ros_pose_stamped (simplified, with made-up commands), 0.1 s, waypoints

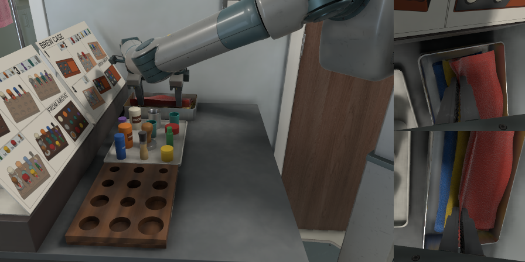R 692 143 58, 26 -24 -94, 69 -64 35, 5. L 802 259 58, 27 -24 -93, 69 -63 36, 5. Base. Camera -319 894 571, 68 -57 -46, -64 -77 1
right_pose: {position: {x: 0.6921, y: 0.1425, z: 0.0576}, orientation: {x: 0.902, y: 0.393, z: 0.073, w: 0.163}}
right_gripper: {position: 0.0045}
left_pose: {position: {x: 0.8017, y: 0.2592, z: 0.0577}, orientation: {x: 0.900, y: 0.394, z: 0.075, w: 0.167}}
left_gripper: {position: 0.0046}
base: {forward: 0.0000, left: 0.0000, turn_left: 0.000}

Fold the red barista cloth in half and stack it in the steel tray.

right_pose: {position: {x: 0.6919, y: 0.1431, z: 0.0501}, orientation: {x: 0.903, y: 0.393, z: 0.072, w: 0.160}}
right_gripper: {position: 0.0019}
left_pose: {position: {x: 0.8013, y: 0.2592, z: 0.0501}, orientation: {x: 0.902, y: 0.395, z: 0.071, w: 0.161}}
left_gripper: {position: 0.0018}
base: {forward: 0.0000, left: -0.0002, turn_left: -0.001}
